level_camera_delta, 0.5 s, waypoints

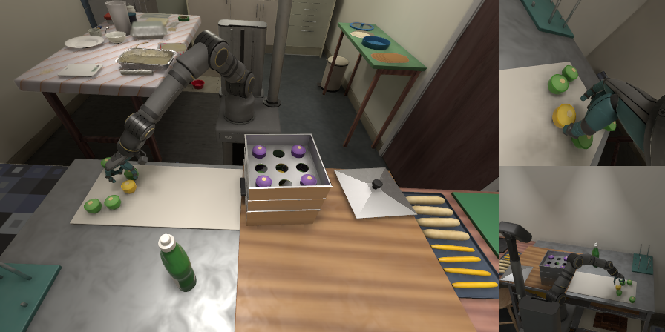R -395 602 492, 0 100 1, -96 1 -29, 37, tips 13 5 105, 12 73 105, 5 37 62. Base. Camera 1554, 3 73 68, 100 -4 0

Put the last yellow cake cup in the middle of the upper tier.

R502536501499500501501t500500500i500500500m500500500 B500500500
